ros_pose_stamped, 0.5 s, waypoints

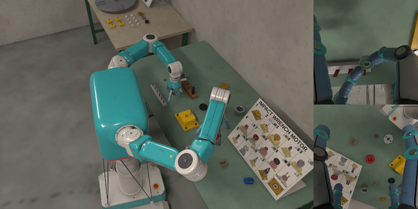R 397 -302 335, 0 0 -100, 0 100 0, 126, tips 0 -73 123, 72 0 123, 0 72 123, -72 0 123. L 368 210 76, 0 0 -100, 77 -64 0, 17, tips 0 16 111, 87 0 116, 0 -14 111, -80 0 120. Base. Camera -4 -992 1329, 14 67 -73, 97 -23 -2
right_pose: {position: {x: 0.3970, y: -0.3022, z: 0.3353}, orientation: {x: 0.002, y: 1.000, z: 0.001, w: 0.001}}
right_gripper: {position: 0.1261}
right_thumb: {thumb_x: 0.0000, thumb_y: -0.0726, thumb_z: 0.1232}
right_index: {index_x: 0.0724, index_y: 0.0000, index_z: 0.1233}
right_middle: {middle_x: 0.0000, middle_y: 0.0724, middle_z: 0.1233}
right_ring: {ring_x: -0.0724, ring_y: 0.0000, ring_z: 0.1233}
left_pose: {position: {x: 0.3680, y: 0.2100, z: 0.0756}, orientation: {x: -0.904, y: -0.427, z: -0.001, w: 0.001}}
left_gripper: {position: 0.0167}
left_thumb: {thumb_x: 0.0000, thumb_y: 0.0158, thumb_z: 0.1111}
left_index: {index_x: 0.0871, index_y: 0.0000, index_z: 0.1161}
left_middle: {middle_x: 0.0000, middle_y: -0.0144, middle_z: 0.1108}
left_ring: {ring_x: -0.0796, ring_y: 0.0000, ring_z: 0.1195}
base: {forward: 0.0000, left: 0.0000, turn_left: 0.000}

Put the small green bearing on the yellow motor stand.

right_pose: {position: {x: 0.3974, y: -0.3025, z: 0.3350}, orientation: {x: 0.002, y: 1.000, z: 0.002, w: 0.001}}
right_thumb: {thumb_x: 0.0000, thumb_y: -0.0725, thumb_z: 0.1232}
right_index: {index_x: 0.0723, index_y: 0.0000, index_z: 0.1233}
right_middle: {middle_x: 0.0000, middle_y: 0.0723, middle_z: 0.1233}
right_ring: {ring_x: -0.0723, ring_y: 0.0000, ring_z: 0.1233}
left_pose: {position: {x: 0.3903, y: 0.0996, z: 0.1291}, orientation: {x: -0.904, y: -0.428, z: 0.002, w: 0.000}}
left_gripper: {position: 0.0023}
left_thumb: {thumb_x: 0.0000, thumb_y: 0.0121, thumb_z: 0.1089}
left_index: {index_x: 0.0873, index_y: 0.0000, index_z: 0.1162}
left_middle: {middle_x: 0.0000, middle_y: -0.0091, middle_z: 0.1071}
left_ring: {ring_x: -0.0787, ring_y: 0.0000, ring_z: 0.1198}
